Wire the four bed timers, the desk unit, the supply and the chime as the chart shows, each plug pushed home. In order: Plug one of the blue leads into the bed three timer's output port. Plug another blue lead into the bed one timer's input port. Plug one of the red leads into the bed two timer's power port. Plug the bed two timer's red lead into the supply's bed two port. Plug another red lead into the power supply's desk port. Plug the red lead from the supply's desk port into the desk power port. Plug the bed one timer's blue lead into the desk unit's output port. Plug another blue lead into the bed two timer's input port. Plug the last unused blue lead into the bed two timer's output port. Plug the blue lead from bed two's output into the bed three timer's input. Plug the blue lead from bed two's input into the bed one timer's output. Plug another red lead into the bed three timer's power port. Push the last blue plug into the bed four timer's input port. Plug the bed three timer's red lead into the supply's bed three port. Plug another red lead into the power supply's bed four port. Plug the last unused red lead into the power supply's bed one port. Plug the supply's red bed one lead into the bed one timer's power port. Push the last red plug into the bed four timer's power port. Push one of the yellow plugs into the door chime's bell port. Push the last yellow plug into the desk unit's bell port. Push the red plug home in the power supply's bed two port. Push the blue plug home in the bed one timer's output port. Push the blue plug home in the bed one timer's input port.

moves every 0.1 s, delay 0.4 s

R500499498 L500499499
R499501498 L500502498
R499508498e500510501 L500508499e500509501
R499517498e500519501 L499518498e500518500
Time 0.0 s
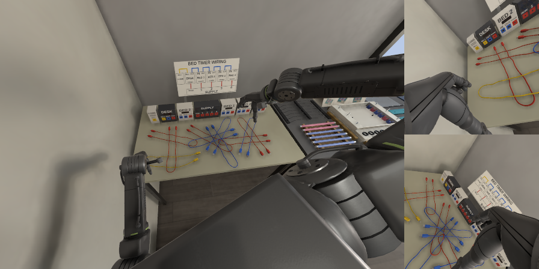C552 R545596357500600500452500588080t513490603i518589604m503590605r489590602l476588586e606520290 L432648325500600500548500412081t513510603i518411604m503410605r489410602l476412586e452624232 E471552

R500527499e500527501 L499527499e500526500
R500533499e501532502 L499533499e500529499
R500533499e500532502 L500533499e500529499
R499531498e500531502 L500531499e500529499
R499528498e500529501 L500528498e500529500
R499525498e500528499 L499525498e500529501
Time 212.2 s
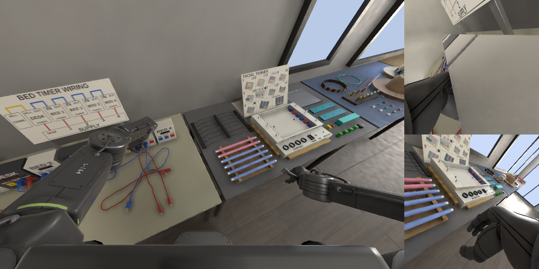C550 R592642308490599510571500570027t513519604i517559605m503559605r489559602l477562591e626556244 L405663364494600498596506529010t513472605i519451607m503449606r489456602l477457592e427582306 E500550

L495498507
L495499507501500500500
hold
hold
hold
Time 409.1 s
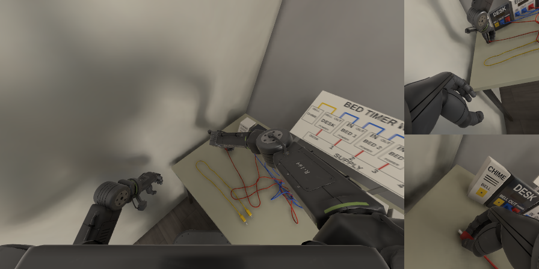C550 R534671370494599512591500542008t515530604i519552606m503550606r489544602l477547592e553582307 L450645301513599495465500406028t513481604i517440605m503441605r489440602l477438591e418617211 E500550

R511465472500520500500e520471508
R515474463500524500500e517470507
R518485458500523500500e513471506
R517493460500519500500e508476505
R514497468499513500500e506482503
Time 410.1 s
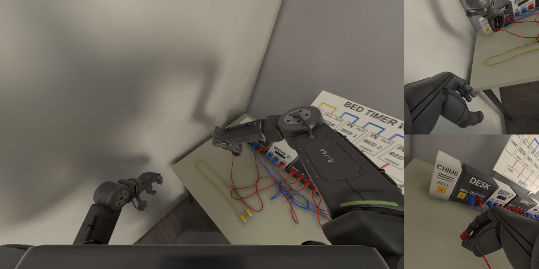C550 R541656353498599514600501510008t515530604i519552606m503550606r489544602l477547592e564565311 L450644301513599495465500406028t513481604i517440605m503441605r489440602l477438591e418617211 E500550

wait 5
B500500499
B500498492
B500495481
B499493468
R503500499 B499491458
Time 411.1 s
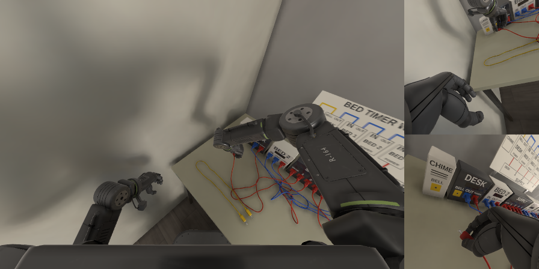C550 R542656351498599513600501508008t515530604i519552606m503550606r489544602l477547592e565563311 L450645301513599495465500406028t513481604i517440605m503441605r489440602l477438591e418617211 E500550

B499488448
B499486440
B498484433
B498483427
B497482423
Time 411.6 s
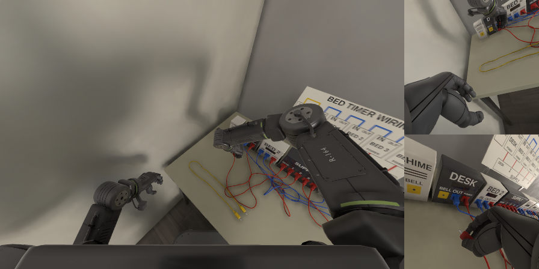C550 R542656351498599513600500508008t515530604i519552606m503550606r489544602l477547592e565563311 L450645301513599495465500406028t513481604i517440605m503441605r489440602l477438591e418617211 E500550

B497482420
B497482419
B498482419
B498482422
B498483425
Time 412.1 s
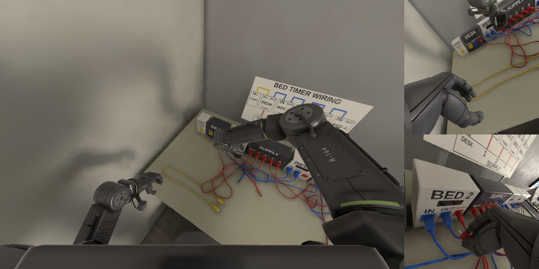C550 R542656351498599513600501508008t515530604i519552606m503550606r489544602l477547592e565563311 L450645301513599495465500406028t513481604i517440605m503441605r489440602l477438591e418617210 E500550

B498484430
B498486437
B499488446
B499490455
B499492465
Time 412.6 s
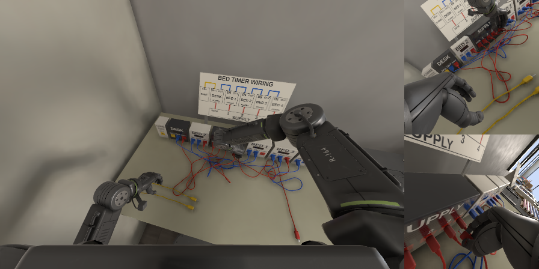C550 R542656351498599513600501508007t515530604i519552606m503550606r489544602l477547592e565563311 L450645301513599495465500406028t513481604i517440605m503441605r489440602l477438591e417617210 E500550

B499494475
B500497487
hold
hold
hold
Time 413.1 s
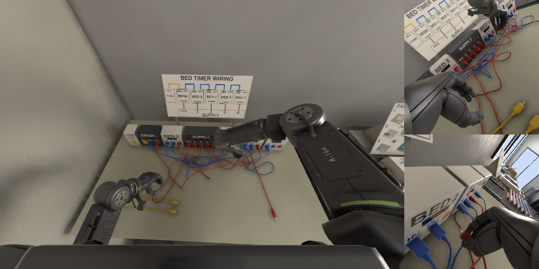C550 R542656351498599513600501508007t515530604i519552606m503550606r489544602l477547592e564563311 L450645301513599495465500406028t513481604i517440605m503441605r489440602l477438591e417617211 E500550

hold
hold
hold
R501502501500499500500
R500504503
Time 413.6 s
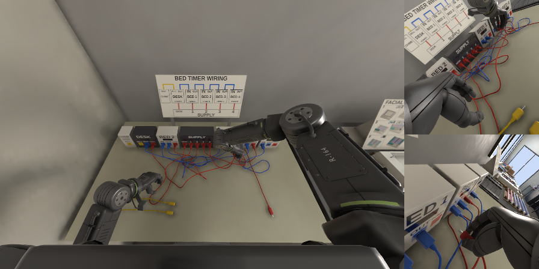C550 R542656351498599513600501508007t515530604i519552606m503550606r489544602l477547592e565563311 L450645301513599495465500406028t513481604i517440605m503441605r489440602l477438591e418617211 E500550

R500508507500497500500
R501511512500496500500
R501513518501495500500
R501513523501496500500
R501510523501497500500
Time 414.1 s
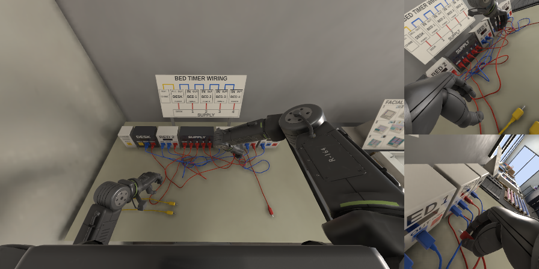C550 R542657351498599513600501509007t515530604i519552606m503550606r489544602l477547592e564564311 L450645301513599495465500406028t513481604i517440605m503441605r489440602l477438591e418617211 E500550

R501507521
R501503516
R501501511
R500500508
R500500506500499500500
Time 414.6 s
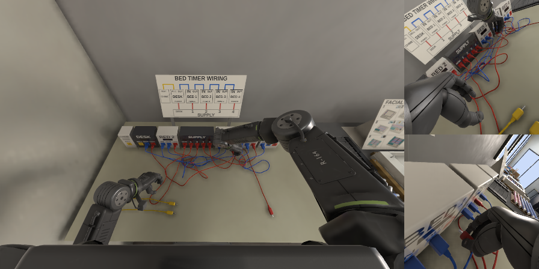C550 R542662358498599513599500514007t515530604i519552606m503550606r489544602l477547592e561569311 L450645301513599495465500406028t513481604i517440605m503441605r489440602l477438591e418617211 E500550

hold
R501499502
hold
hold
R500499503t502532483i498481492m501489495r501496498l500499500
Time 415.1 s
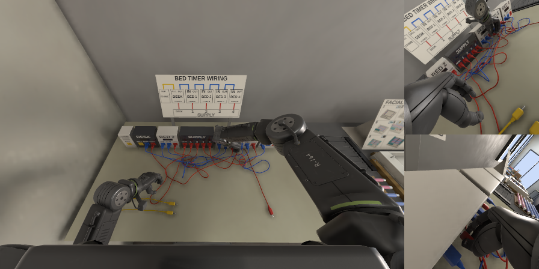C550 R542663364498599513599500515007t515530604i519552606m503550606r489544602l477547592e558572310 L450645301513599495465500406028t513481604i517440605m503441605r489440602l477438591e418617211 E500550

R500499505t503535479i498478490m501487494
R500499507t504536478
R501499508
R501499508i500478490
R501499507
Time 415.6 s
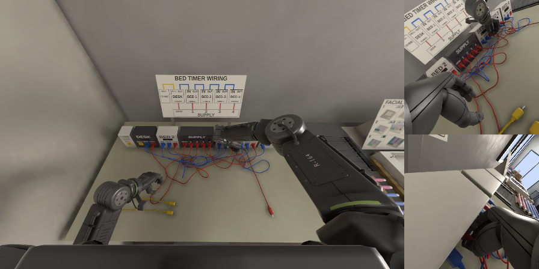C550 R542663364497599513599500515007t515530604i518552606m503550606r489544602l477546592e558572311 L450645301513599495465500406028t513481604i517440605m503441605r489440602l477438591e418617211 E500550

R501499506
hold
hold
hold
R501499501t505536479i501478490l500499500
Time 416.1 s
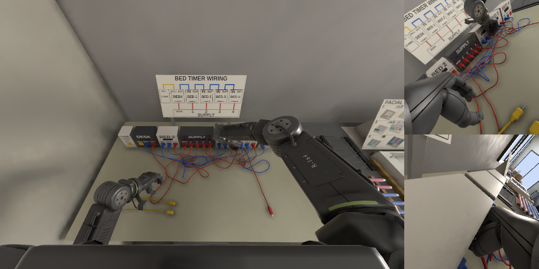C550 R542663367498599513599500515007t514531604i516552605m504549606r490543601l477546592e556573311 L450645301513599496465500406028t513481604i517440605m503441605r489440602l477438591e418617212 E500550

R501499498t503528486i501484493m500492495r500501500l499503500
Rt501507497i501496498m499501498r499510501l499507500
Rt500491501i502506500m499508499r499514501l500514500
Rt499488501i501507500m499509500r500510500
R501498498t499488501i501507500m500508500r501508500
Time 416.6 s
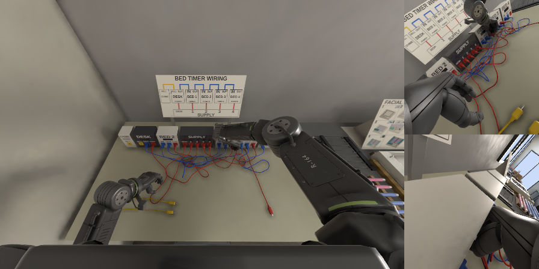C550 R542663367497599513599501515007t513531604i516551605m504550606r490544601l477545592e556573311 L450645301513599496465500406028t513481604i517440605m503441605r489440602l477438591e418617212 E500550

R501494498t500494500i501506500m500503500l500504500
R501490498t500499500r500503500l500502500
R501486498500499501500
R502482496500497502500i501502500
R506478490499489505500
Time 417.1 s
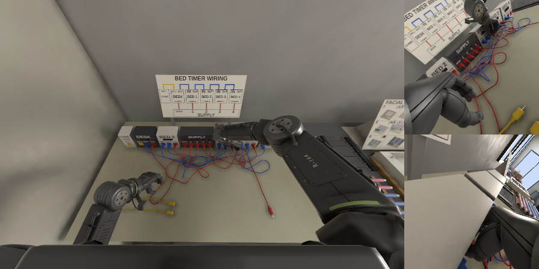C550 R542663366497599513599500515026t512520605i517558605m503559605r490557602l477559592e557573310 L450645301513599495465500406028t513481604i517440605m503441605r489440602l477438591e418617211 E500550

R511476482497480509500i501500501
R516481471494468513500e572474485
R519488463492458517500i499498500e583484473
R521493459490451518500i499498500e584492463
R521496457488448517500e575497458
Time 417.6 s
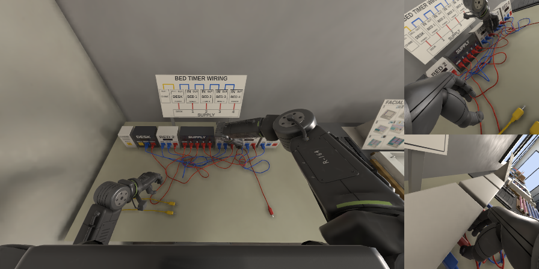C550 R543657364494599513598503521028t512520605i518561605m503559605r489559602l477561592e562567311 L450645301513599495465500406028t513481604i517440605m503441605r489440602l477438591e418617211 E500550

R520498457487447514500i500499500
R519499457487446511500e549496463
R519500457488446507500e539495467
R518500457490446505500e533501468
R518499456493446503500
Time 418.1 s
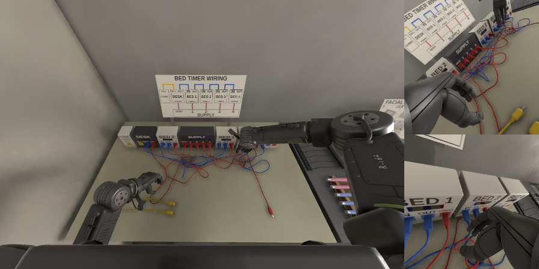C550 R549653350472596490568527568026t512520605i518559606m503559605r489559602l477561592e590560301 L450645301513599495465500406028t513481604i517440605m503441605r489440602l477438591e417617211 E500550

R517499455496446502500
R518499454499447501500e523502471
R517499454502447501500
R517500453505447503500
R517499452508446505500e524501460
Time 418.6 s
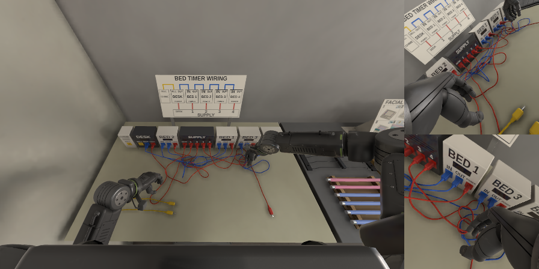C550 R557653332484590459505542591026t512520605i518559606m503559605r489559602l477561592e606559288 L450645301513599495465500406028t513481604i517440605m503441605r489440602l477438591e417617211 E500550

R518499451510446508500
R519499451510447511500
R520500452510447515500
R520502453509447518500
R520510456507449520500
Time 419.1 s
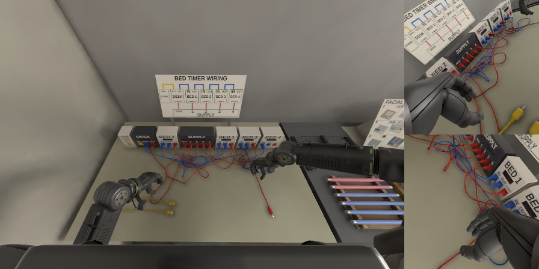C550 R564653314511592462442537573026t512520605i518559606m503559605r489559602l477561592e616559275 L450645301513599495465500406028t513481604i517440605m503441605r489440602l477438591e417617211 E500550

R518518459504454520500
R514522468502463517500
R510521477501473513500
R505514487501484508500
R502507493
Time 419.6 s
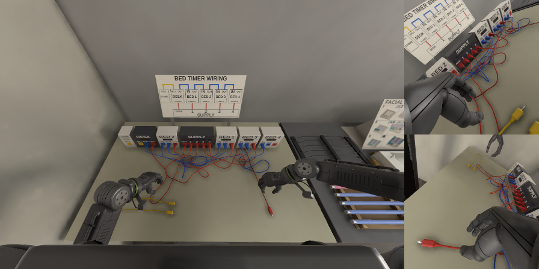C550 R572654297511598483403514518026t512520605i518559606m503559605r489559602l477561592e623559259 L450645301513599495465500406028t513481604i517440605m503441605r489440602l477438591e417617212 E500550

hold
R500500498500499500500
R500500499
hold
R499500498
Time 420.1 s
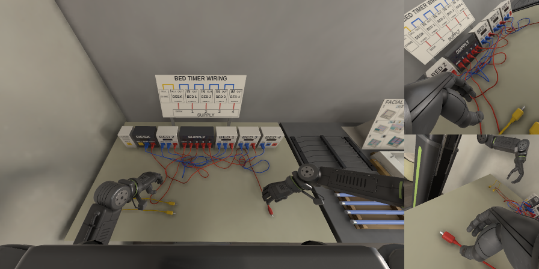C550 R575661290501599486401499489026t512520605i518559606m503559605r489559602l477561592e622563258 L450645301513599495465500406028t513481604i517440605m503441605r489440602l477438591e417617211 E500550

R500503493
R500506486500499499500
R501512481
R501517480
R501520483
R500521489
R500518494
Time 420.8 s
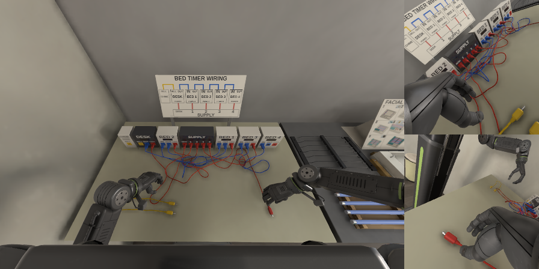C550 R575662288501599486401499488026t512520605i518559606m503559605r489559602l477561592e622563258 L450645301513599495465500406028t513481604i517440605m503441605r489440602l477438591e417617211 E500550

R500514497
hold
hold
hold
hold
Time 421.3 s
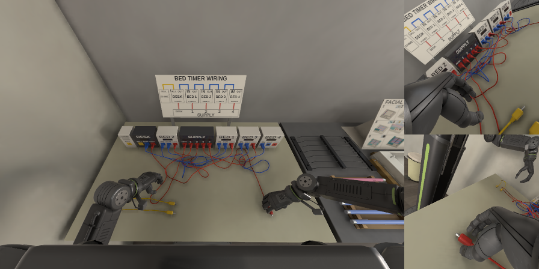C550 R576669283502599486401500488026t512520605i518559606m503559605r489559602l477561592e621567259 L450645301513599495465500406028t513481604i517440605m503441605r489440602l477438591e417617212 E500550

Rt500503500i500496500m500498501r500497500l500497500
Rt500505500i500494500m500496501r500495500l500495500
Rt500505500i500494500m500495500r500495500l500495500
Rt500505500i500494500m500494500r500495500l500495500
Rt500505500i500494500m500494500r500495500l500495500
Rt500505500i500494500m500495500r500495500l500495500
